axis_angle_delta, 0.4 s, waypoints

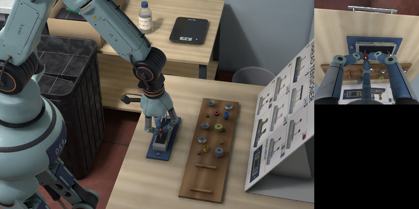R 420 6 78, 6 7 -100, 45 89 9, 14, tips 0 -16 146, 12 7 145, -13 7 146. Base. Camera 718 -1069 1182, -20 71 -67, 97 24 -4

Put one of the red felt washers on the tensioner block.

position: 0.0 0.0 -1.0; gripper: 1.1; thumb: 0.0 0.1 0.0; index: 0.0 0.0 0.0; middle: 0.2 -0.2 -0.1
base: 0.0 0.0 0.0
